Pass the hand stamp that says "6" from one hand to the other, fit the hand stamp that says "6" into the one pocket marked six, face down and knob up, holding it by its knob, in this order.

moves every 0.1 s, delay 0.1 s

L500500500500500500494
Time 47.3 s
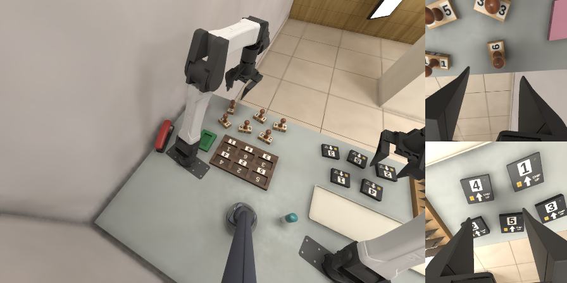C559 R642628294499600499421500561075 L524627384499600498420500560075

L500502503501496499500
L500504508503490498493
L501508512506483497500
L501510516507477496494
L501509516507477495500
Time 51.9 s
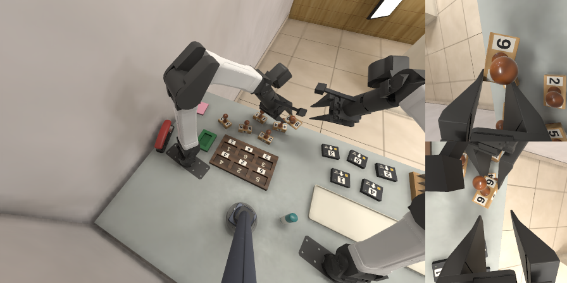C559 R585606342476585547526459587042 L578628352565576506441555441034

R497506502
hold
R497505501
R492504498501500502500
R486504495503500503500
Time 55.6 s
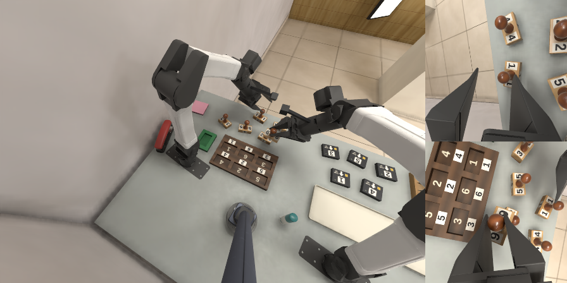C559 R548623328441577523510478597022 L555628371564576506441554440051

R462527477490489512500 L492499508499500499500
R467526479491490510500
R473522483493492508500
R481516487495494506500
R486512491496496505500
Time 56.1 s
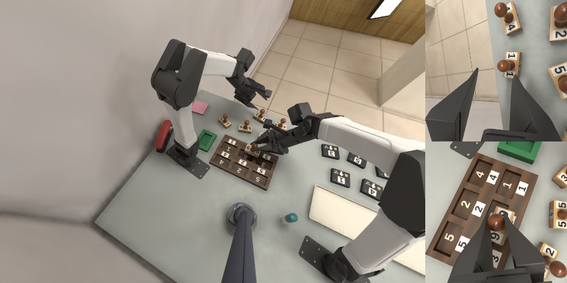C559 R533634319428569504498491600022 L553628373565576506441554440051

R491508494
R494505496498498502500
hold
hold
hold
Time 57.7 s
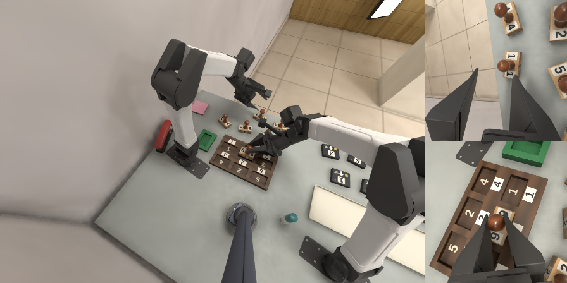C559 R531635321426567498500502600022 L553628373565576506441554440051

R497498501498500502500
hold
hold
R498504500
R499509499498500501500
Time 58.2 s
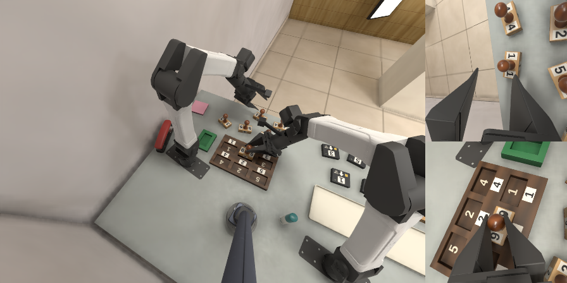C559 R531636321425567498500503600022 L553628373565576506441554440051

R499511498
R499511497
R499510497499500501500
R499509497
R500507498
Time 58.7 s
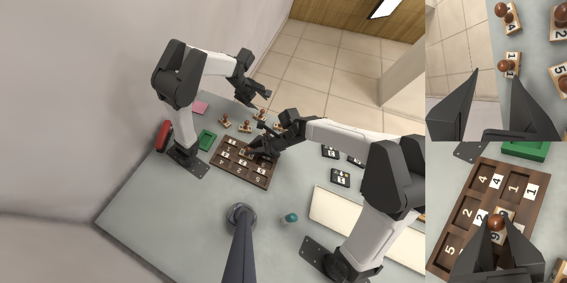C559 R530639321425566498500503600022 L553628373565576506441554440051

hold
hold
R500507498498500500524
hold
hold
hold
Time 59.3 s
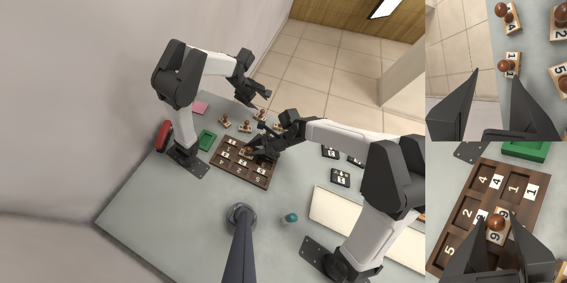C559 R531639321425566498500503600046 L553628373565576506441554440051

R500498499500500500500
R500483501502500501500
R500466502
R499450502503500502500
R500445502
R499452501
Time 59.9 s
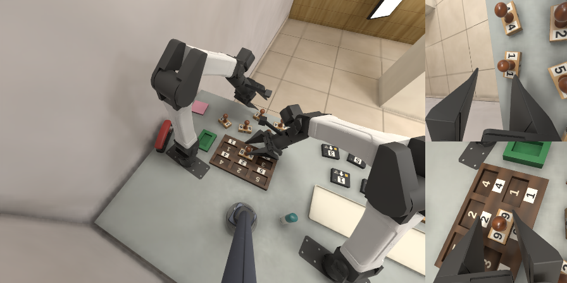C559 R531629321425566498500503600046 L553628373565576506441554440051

R499468501
R500482501
hold
hold
hold
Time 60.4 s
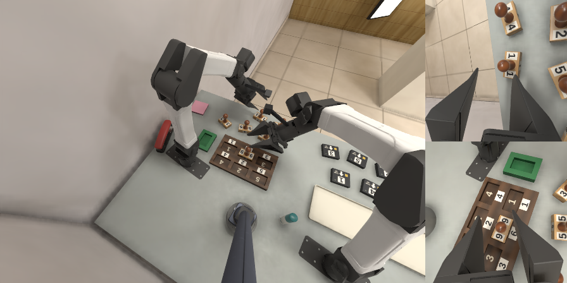C559 R531620321424565499500502600046 L553628373565576506441554440051

hold
hold
hold
hold
hold
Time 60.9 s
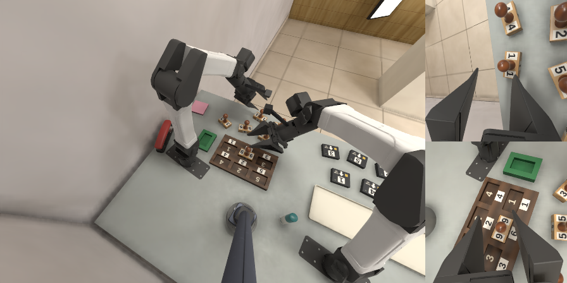C559 R531620321424565499500502600046 L553628373565576506441554440051

hold
hold
hold
hold
hold
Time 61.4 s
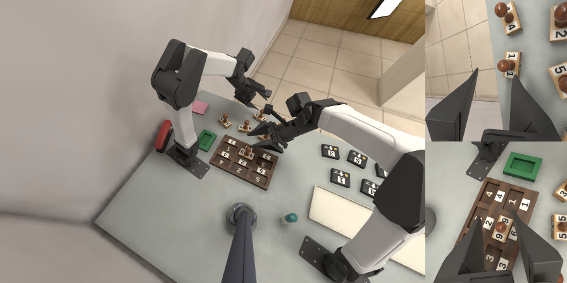C559 R531620321424565499500502600046 L553628373565576506441554440051

done
